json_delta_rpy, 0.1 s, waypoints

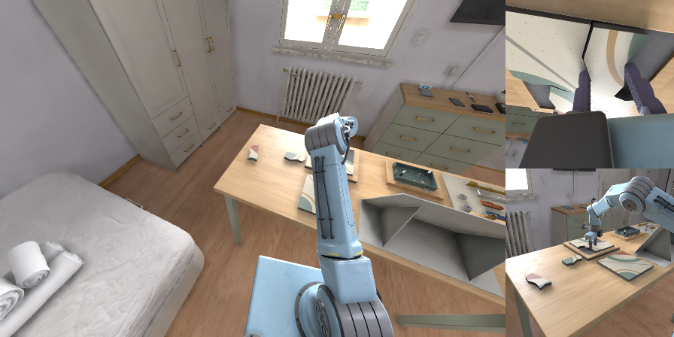R 697 -72 41, 1 -6 -100, -12 99 -6, 42. Base. Camera 17 201 659, 65 14 -75, 21 -98 0

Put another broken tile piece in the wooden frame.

{"arm": {"rotation": {"roll": -0.5, "pitch": -0.1, "yaw": 0.4}, "grip": 0.73}, "base": {"forward": 0.1, "left": 0.2, "turn_left": 0.0}}
